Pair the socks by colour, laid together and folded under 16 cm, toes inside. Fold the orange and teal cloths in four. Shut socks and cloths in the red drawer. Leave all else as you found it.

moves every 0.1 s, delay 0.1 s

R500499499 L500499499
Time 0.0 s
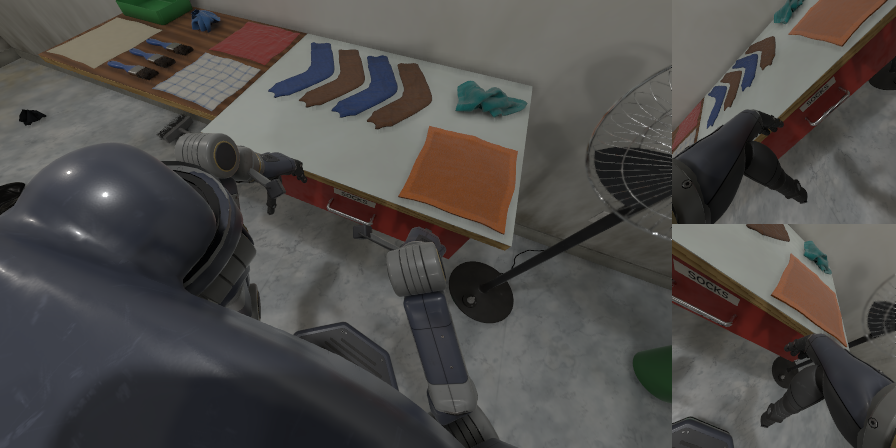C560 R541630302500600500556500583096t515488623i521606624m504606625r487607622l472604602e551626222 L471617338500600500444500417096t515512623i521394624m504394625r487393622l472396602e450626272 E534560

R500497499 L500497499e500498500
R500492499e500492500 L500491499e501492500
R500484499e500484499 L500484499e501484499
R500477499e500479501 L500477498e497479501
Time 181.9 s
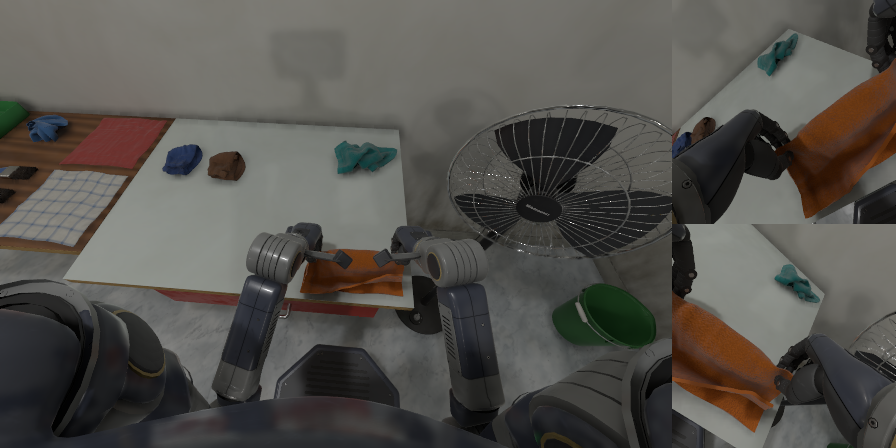C557 R538635312495600498497502600004t517540622i522560626m505559625r487554622l472556609e557627225 L487635314505600498486499401005t517459622i521439626m504440625r488444622l472442609e457626228 E505557

R499486493501500500500 L499486495t500488495i499512496l501501500
R499485494 L500485496
R499484495 L500484496
R499483495 L499483496
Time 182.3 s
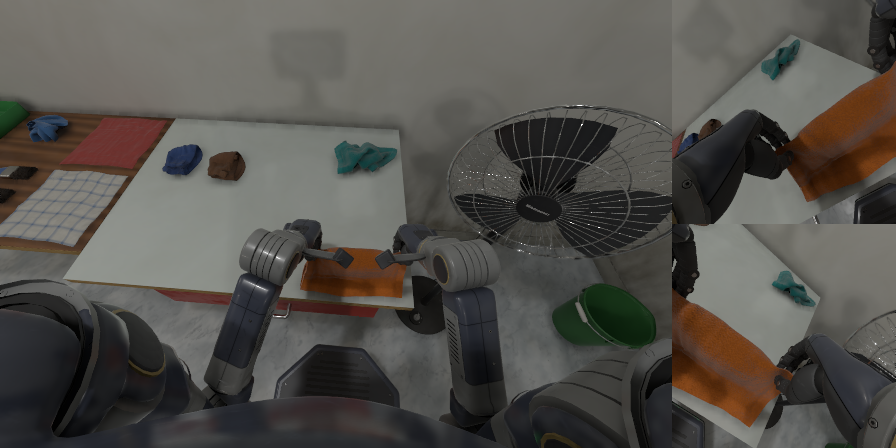C557 R538628310495600500497500600004t517540622i522560626m505560625r487554622l472556609e556627227 L487628312505600499486500401005t517459622i521438626m504440625r488445622l473443609e452627234 E505557

R500482495 L499483496
R500482495 L499483496
R500482495 L499482496m500505498
R500484495 L500484496
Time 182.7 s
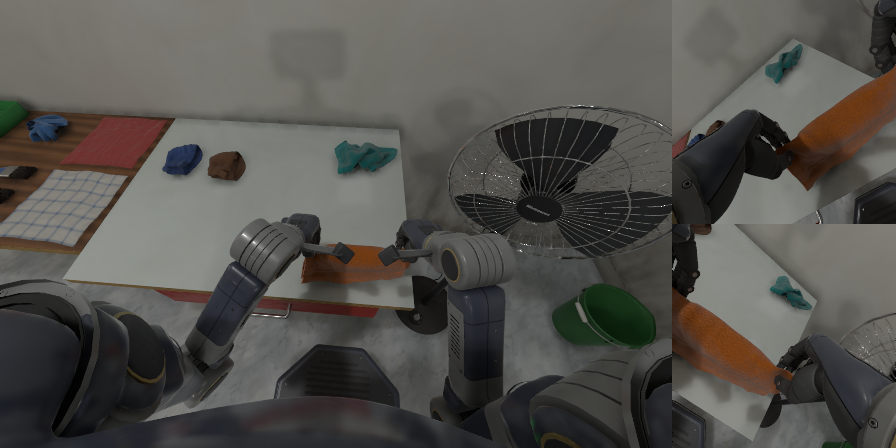C557 R538621308495600500497500600004t517540622i522560626m505560625r487554622l472556609e554628232 L487621311505600499486500401005t517459622i521438626m504440625r488445622l473443609e438627252 E505557

R500487496 L500487497
R500490497 L500490498
R500493498 L500493498
hold
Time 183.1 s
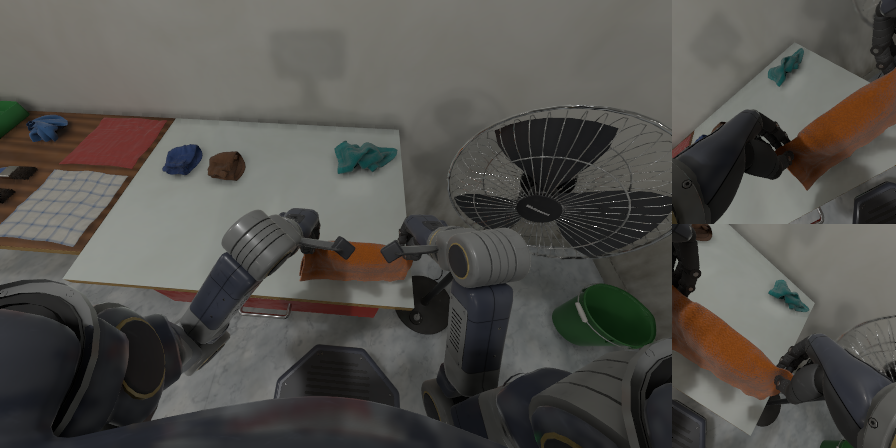C557 R538616307495600500497500600004t517540622i522560626m505560625r487554622l472556609e552628239 L487616310505600499486500401005t517459622i521439626m504440625r488445622l473443609e434624264 E505557

Lt500487495
hold
hold
Lr500501500
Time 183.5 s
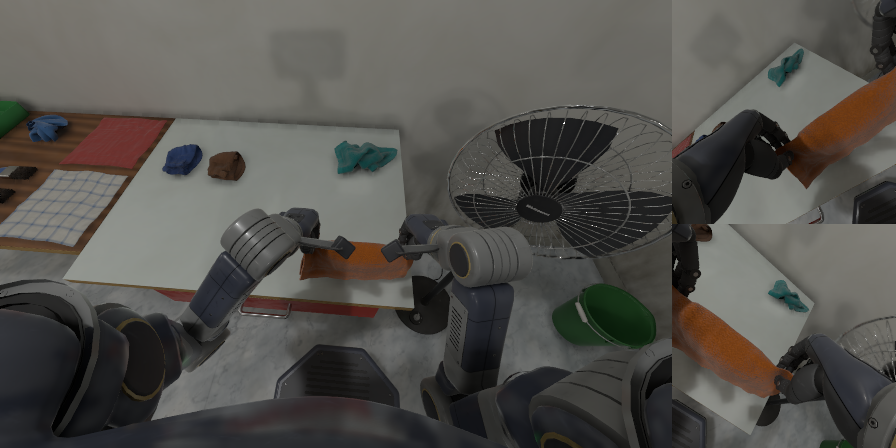C557 R538615307495600499497500600004t517540622i522560626m505560625r487554622l472556609e551628240 L487615310505600499486499401004t517459622i521438626m504440625r488445622l473443609e434624265 E505557

hold
L500499499501500500500
hold
hold
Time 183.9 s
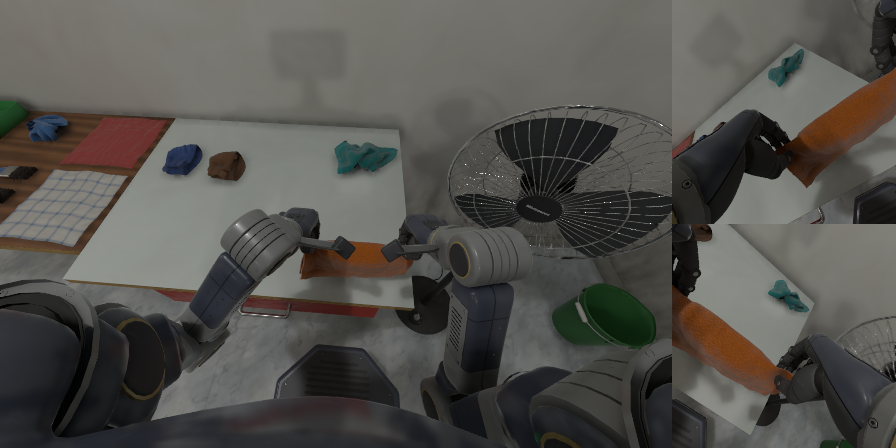C557 R538615307495600499497500600004t517540622i522560626m505560625r487554622l472556609e551628240 L487615310505600499486500401004t517459622i521438626m504440625r488446622l473443609e434624265 E505557

hold
hold
hold
hold
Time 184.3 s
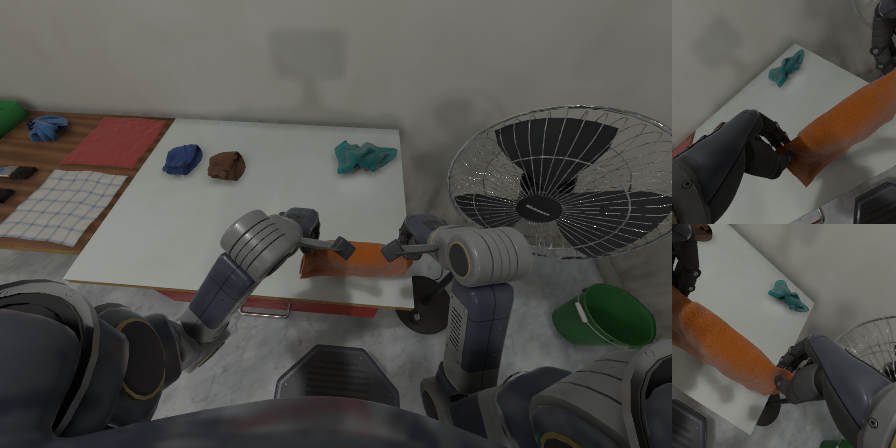C557 R538615307495600499497500600004t517540622i522560626m505560625r487554622l472556609e551628240 L487615310505600500486500401004t517459622i521438626m504440625r488446622l473443609e434624265 E505557

hold
hold
hold
hold
